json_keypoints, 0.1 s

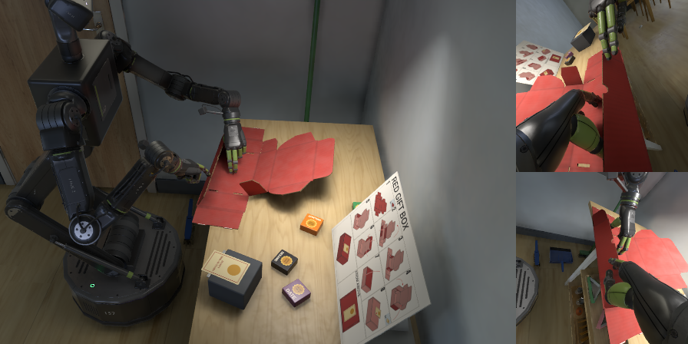R 365 -168 841, -4 -4 -100, 62 78 -6, 38, tips 26 84 89, 25 136 105, 0 137 116, -10 38 59, -22 37 55. L 497 26 796, 1 -2 -100, -22 98 -3, 96, tips 14 12 123, 23 -106 124, 7 -103 126, -10 -40 66, -22 -39 60. Base. Camera 640 -1245 1888, -2 74 -67, 100 5 2
{"right": {"points": [370.1, -163.1, 960.8, 347.1, -190.3, 842.6, 383.2, -145.1, 839.4], "thumb": [26.0, 83.6, 89.4], "index": [24.7, 136.0, 105.5], "middle": [0.3, 137.1, 116.4], "ring": [-9.8, 37.6, 58.8], "little": [-21.8, 37.1, 54.6]}, "left": {"points": [496.0, 28.8, 916.0, 484.7, 82.5, 794.5, 510.1, -30.7, 797.6], "thumb": [14.4, 11.7, 123.1], "index": [23.3, -106.0, 124.1], "middle": [6.7, -103.3, 125.8], "ring": [-9.7, -40.3, 66.3], "little": [-21.5, -38.7, 60.2]}, "base": [0.0, 0.0, 0.000]}

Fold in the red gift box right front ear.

{"right": {"points": [340.7, -198.3, 953.4, 323.4, -217.6, 832.9, 358.3, -172.9, 834.1], "thumb": [26.1, 83.7, 89.4], "index": [24.8, 137.2, 104.1], "middle": [-2.5, 135.7, 116.2], "ring": [-10.0, 38.0, 59.4], "little": [-21.4, 37.1, 54.5]}, "left": {"points": [494.3, 24.4, 903.1, 480.4, 83.1, 784.3, 505.8, -30.0, 782.0], "thumb": [16.1, 12.7, 122.6], "middle": [6.0, -109.3, 125.9], "ring": [-9.7, -40.4, 66.2], "little": [-21.4, -38.8, 60.8]}, "base": [0.0, -0.2, -0.001]}
